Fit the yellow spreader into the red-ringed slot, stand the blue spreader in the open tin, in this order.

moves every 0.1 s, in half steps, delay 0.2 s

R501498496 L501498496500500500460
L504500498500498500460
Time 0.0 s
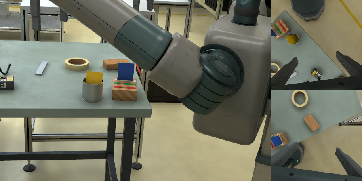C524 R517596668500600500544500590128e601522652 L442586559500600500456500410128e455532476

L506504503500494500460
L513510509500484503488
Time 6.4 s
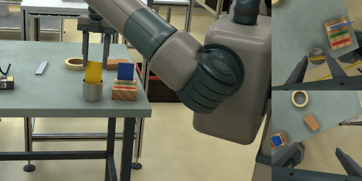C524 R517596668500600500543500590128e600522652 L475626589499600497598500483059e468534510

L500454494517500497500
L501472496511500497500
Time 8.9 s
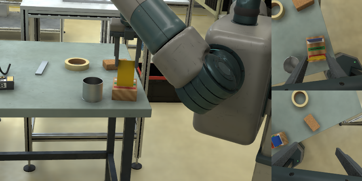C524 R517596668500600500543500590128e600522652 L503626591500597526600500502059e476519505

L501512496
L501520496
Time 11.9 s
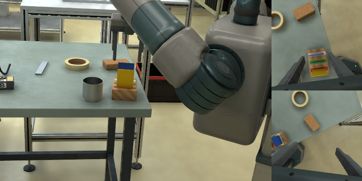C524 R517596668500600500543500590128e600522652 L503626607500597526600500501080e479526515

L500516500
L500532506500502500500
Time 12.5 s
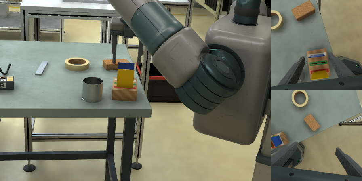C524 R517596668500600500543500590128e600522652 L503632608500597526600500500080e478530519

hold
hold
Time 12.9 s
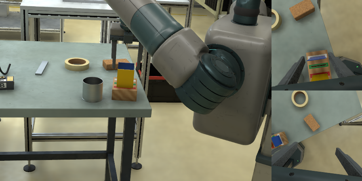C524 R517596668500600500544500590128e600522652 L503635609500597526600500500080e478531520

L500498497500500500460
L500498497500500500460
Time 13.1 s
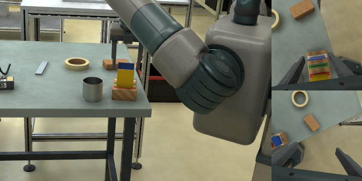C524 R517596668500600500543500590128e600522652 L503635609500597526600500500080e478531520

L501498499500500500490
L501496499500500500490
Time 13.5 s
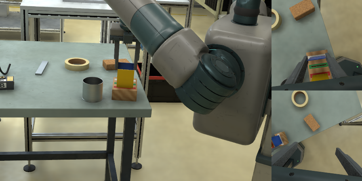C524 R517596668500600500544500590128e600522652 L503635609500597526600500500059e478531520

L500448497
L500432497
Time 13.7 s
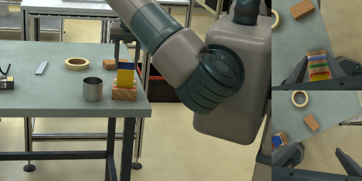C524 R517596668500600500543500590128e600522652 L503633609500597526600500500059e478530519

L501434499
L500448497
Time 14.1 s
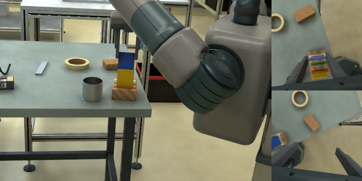C524 R517596668500600500543500590128e600522652 L503622609500597526600500500059e479526516

hold
hold
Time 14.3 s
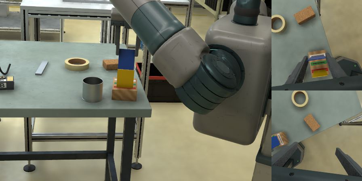C524 R517596668500600500543500590128e600522652 L503621609500597526600500500059e479526516

L495488493503500500500
L490478485506500500500
L472466466510500501500
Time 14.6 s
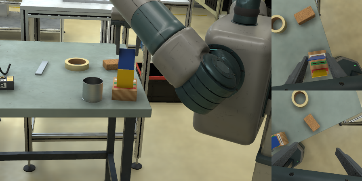C524 R517596668500600500544500590128e600522652 L503621609500597526600500500059e479525515

L454462447516500501500e464472418
L434470425523500499500e449472387
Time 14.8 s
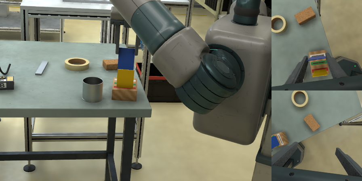C524 R517596669500600500543500590128e600522652 L501619607500596528600500500059e477524512

L422482411528500499500e440482368
L414494404530500500500e437494357
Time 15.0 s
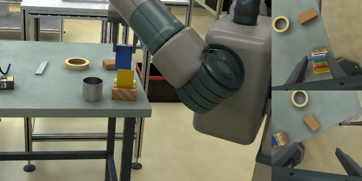C524 R517596668500600499543500590128e600522652 L498616604500595532600500500059e474520502

L416500403530500500500e442506356
L422502411527500500500e450514366
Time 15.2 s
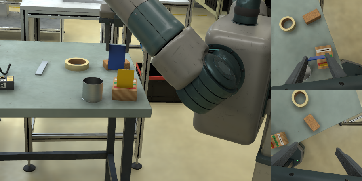C524 R517596668500600500543500590128e600522652 L491615596500591541600500500059e468519489

L433506422523500499500e457520381
L453512442517500499500
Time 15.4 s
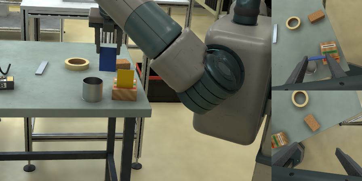C524 R517596668500600500543500590128e600522652 L481615586500586551600500500059e464519477

L473518464
L488514483504500501500
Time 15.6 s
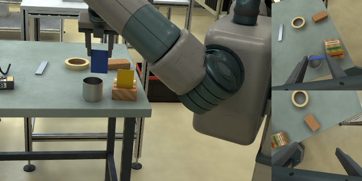C524 R517596668500600500543500590128e601522652 L476616580500583556600500500059e461521468

L497508494
hold
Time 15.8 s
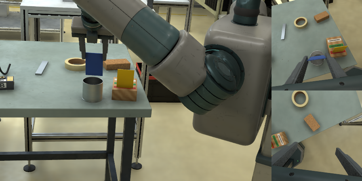C524 R517595668500600500543500590128e601522652 L475617578500582557600500500059e460522466

hold
L501498496
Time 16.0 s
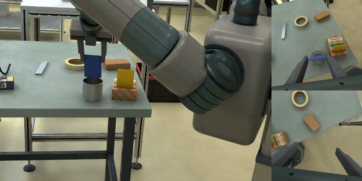C524 R517596669500600500543500590128e600522652 L475618578500582557600500500059e460522466

hold
hold
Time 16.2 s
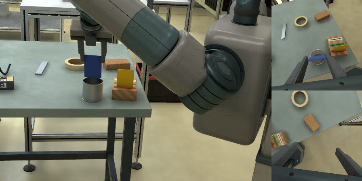C524 R517596668500600500544500590128e600522652 L475618578500582557600500500059e460522466

L501508499
L501520501
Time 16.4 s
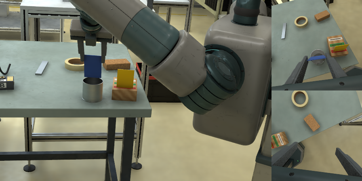C524 R517596668500600500543500590128e600522652 L474618578500582557600500500059e460522466

L502542504
L502560507
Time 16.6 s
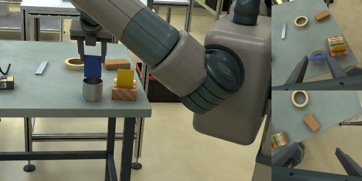C524 R517596668500600500543500590128e600522652 L475619578500582557600500500059e459523467

L502572510501500499500e477544539
L502572510e474550536
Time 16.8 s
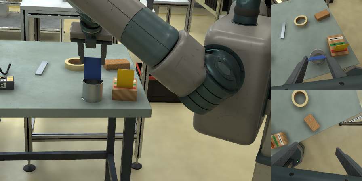C524 R517596668500600500544500590128e600522652 L475623579500582557600500500059e458525469

L502558507e477546528
L502542504e481538518
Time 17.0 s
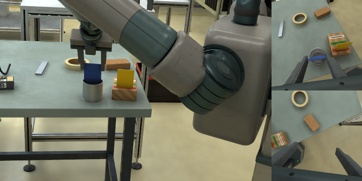C524 R517596668500600500544500590128e600522652 L475631580500582557600500500059e456529472

L501526501e488528510
L501516499e492520509
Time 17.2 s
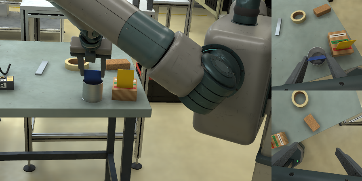C524 R517596668500600500543500590128e600522652 L475635581500582558600500500059e454533474

L501510499e495512506
hold
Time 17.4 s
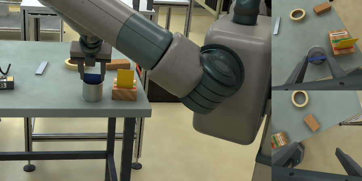C524 R517596668500600500544500590128e601522652 L475637581500582558600500500059e454535475

hold
hold
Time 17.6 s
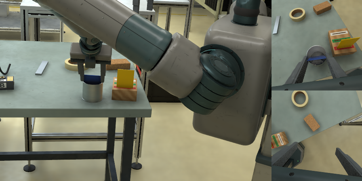C524 R517596668500600500543500590128e601522652 L475638581500582558600500500059e453535475

L503498497500500500521
hold
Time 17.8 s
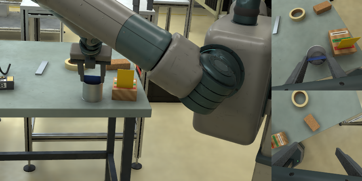C524 R517596668500600500544500590128e601522652 L475638581500582558600500500059e453535475

hold
hold
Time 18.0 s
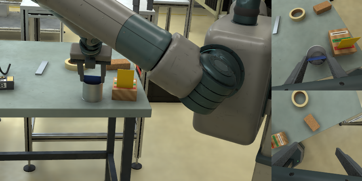C524 R517596668500600500544500590128e600522652 L475638581500582558600500500080e453535475

L501496496
L500490492
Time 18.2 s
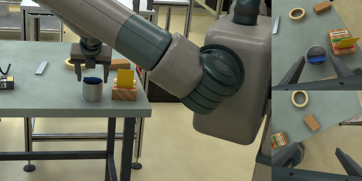C524 R517596668500600500544500590128e600522652 L475638581500582558600500500080e453535475

L501478484
L500456473
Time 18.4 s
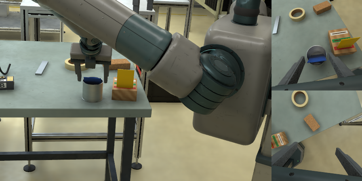C524 R517596668500600500544500590128e600522652 L475637581500582558600500500080e453535474

L502434466e509470446
L502416469e515462443
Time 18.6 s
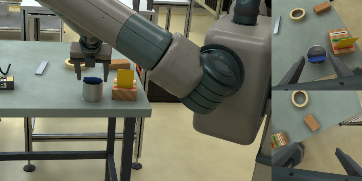C524 R517596668500600500543500590128e600522652 L474633579500582558600500500080e454533472

L503412479
L502426489
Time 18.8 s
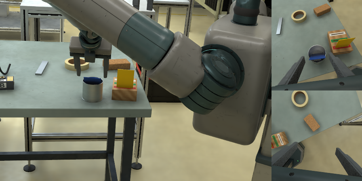C524 R517596668500600500544500590128e601522652 L475628577500582558600500500080e455530467

L503448497
L501472499
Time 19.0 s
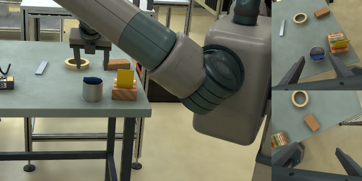C524 R517595668500600500543500590128e601522652 L475621575500582558600500500080e457526463

hold
hold
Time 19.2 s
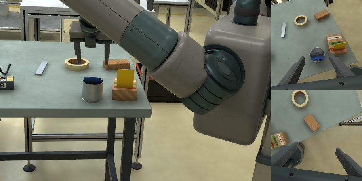C524 R517596669500600500544500590128e600522652 L475617576500582557600500500080e458525462

hold
hold
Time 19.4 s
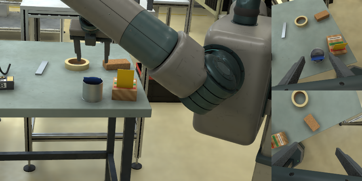C524 R517596668500600500544500590128e600522652 L475617576500582557600500500080e458525462

hold
hold
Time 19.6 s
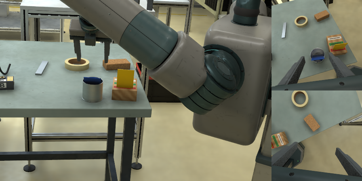C524 R517596668500600500543500590128e600522652 L475617576500582558600500500080e458525462

hold
hold
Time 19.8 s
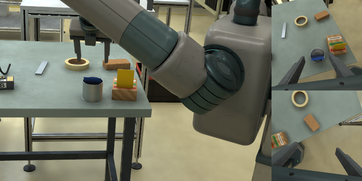C524 R517596668500600500543500590128e600522652 L475617576500582558600500500080e458525462

hold
hold
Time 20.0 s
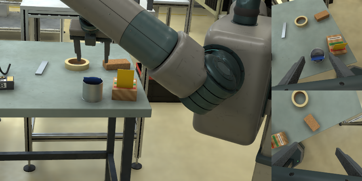C524 R517596668500600500543500590128e600522652 L475617576500582558600500500080e458525462

done
